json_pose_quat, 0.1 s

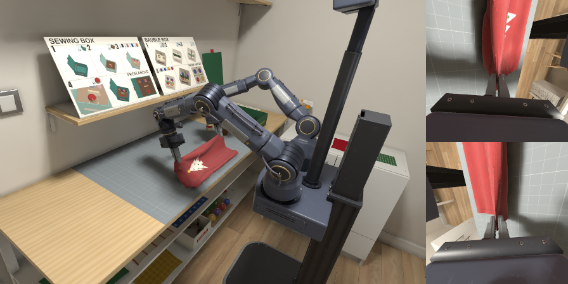R 518 -170 92, -40 1 -91, 91 -2 -40, 6. L 525 207 93, -40 0 -91, -91 2 40, 4. Base. Camera -66 980 684, 43 -79 -45, -85 -52 9
{"right": {"position": [0.518, -0.170, 0.092], "rotation": [0.148, -0.699, -0.685, 0.144], "gripper": 0.006}, "left": {"position": [0.525, 0.207, 0.093], "rotation": [0.146, 0.686, -0.698, -0.145], "gripper": 0.004}, "base": [0.000, 0.000, 0.000]}

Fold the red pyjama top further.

{"right": {"position": [0.526, -0.170, 0.079], "rotation": [0.166, -0.695, -0.681, 0.162], "gripper": 0.007}, "left": {"position": [0.533, 0.207, 0.080], "rotation": [0.165, 0.682, -0.693, -0.168], "gripper": 0.001}}
